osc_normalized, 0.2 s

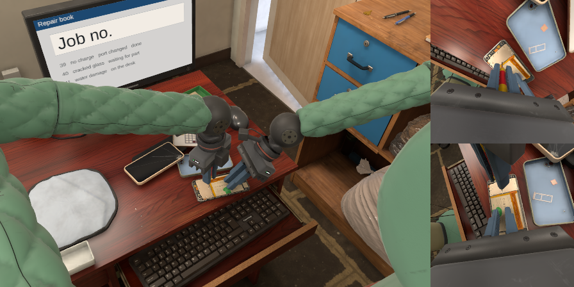R 608 -194 21, 15 66 -74, 97 -22 0, 13. L 629 -140 57, 0 0 -100, 37 -93 0, 13. Base. Camera 95 211 824, 58 -40 -71, -53 -85 4

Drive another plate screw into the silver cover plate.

[0.000, 0.000, 0.000, 0.000, 0.000, 0.000, 0.76, -0.002, -0.001, 0.000, 0.005, -0.003, -0.649, 1.00, 0.000, 0.000, 0.000]
